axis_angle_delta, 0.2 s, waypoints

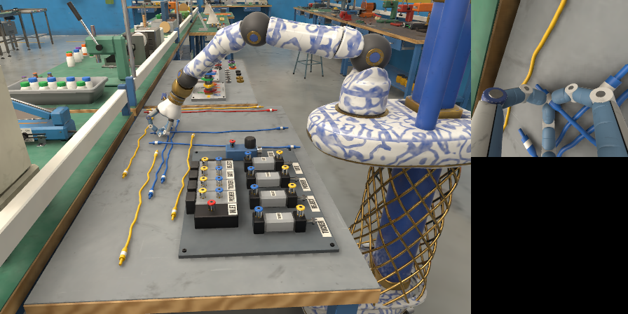R 744 -227 805, 52 -2 -85, -85 3 -52, 10, tips 0 -14 130, 12 5 132, -12 5 131. Base. Camera 495 999 1309, -4 -89 -45, -100 4 -1

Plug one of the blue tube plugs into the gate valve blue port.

position: 0.0 0.0 0.8; rotation: 0.59 0.79 0.16 0.1; gripper: 0.0; thumb: 0.0 0.1 0.1; index: -0.4 -0.1 -0.2; middle: 0.4 0.0 -0.1
base: 0.0 0.0 0.0
